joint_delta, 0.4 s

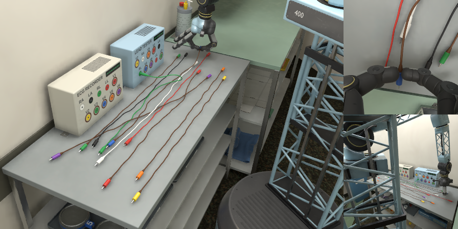R joints 82 63 -2 103 -5 6 -37, 118 -648 52, -3 -13 -99, 77 -64 6, 2, tips 0 -15 157, 30 122 159, 0 11 159, -30 126 155. Torso joints 756. Base. Camera 1052 678 790, -42 -70 -57, -87 49 4

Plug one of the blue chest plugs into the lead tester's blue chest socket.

R487457547575388465383498t500521485i500504496m500466473r500500500 B500500500
